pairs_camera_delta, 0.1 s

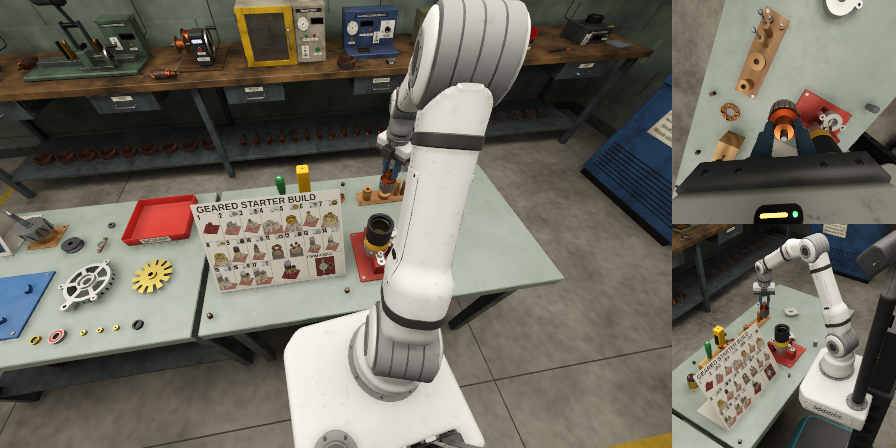R 174 -166 796, 0 59 81, 67 60 -44, 27. Base. Head -15 53. Camera 782, 0 -60 -80

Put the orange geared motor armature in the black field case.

position x=-13 y=+24 z=-60 rotation rx=-0.5 ry=+0.6 rz=+0.8 grip=-27 | base forward=+0 left=+0 turn_left=+0.0 | head pan=+0.1 tilt=-0.1
